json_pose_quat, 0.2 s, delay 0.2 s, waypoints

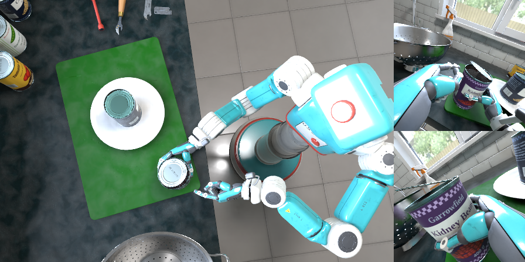R 438 -184 75, 78 61 -9, 62 -79 1, 63, tips 10 -11 79, 14 74 79, 3 74 80, -8 74 78, -19 70 67. L 390 -111 136, 10 -95 -31, -99 -11 0, 0, tips 22 -51 62, 19 -73 80, 3 -26 43, -7 -25 39, -15 -25 36. Camera 427 -112 1010, -12 -12 -99, -73 69 0
{"right": {"position": [0.438, -0.184, 0.075], "rotation": [0.218, -0.696, -0.242, -0.639], "gripper": 0.063, "thumb": [0.010, -0.011, 0.079], "index": [0.014, 0.074, 0.079], "middle": [0.003, 0.074, 0.080], "ring": [-0.008, 0.074, 0.078], "little": [-0.019, 0.070, 0.067]}, "left": {"position": [0.390, -0.111, 0.136], "rotation": [0.394, 0.602, -0.539, 0.438], "gripper": 0.000, "thumb": [0.022, -0.051, 0.062], "index": [0.019, -0.073, 0.080], "middle": [0.003, -0.026, 0.043], "ring": [-0.007, -0.025, 0.039], "little": [-0.015, -0.025, 0.036]}}

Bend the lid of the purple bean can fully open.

{"right": {"position": [0.437, -0.185, 0.075], "rotation": [0.222, -0.696, -0.242, -0.638], "gripper": 0.062, "thumb": [0.011, 0.018, 0.081], "index": [0.013, 0.059, 0.083], "middle": [0.003, 0.065, 0.081], "ring": [-0.008, 0.070, 0.079], "little": [-0.019, 0.068, 0.068]}, "left": {"position": [0.389, -0.112, 0.136], "thumb": [0.021, -0.052, 0.062], "little": [-0.015, -0.024, 0.036]}}
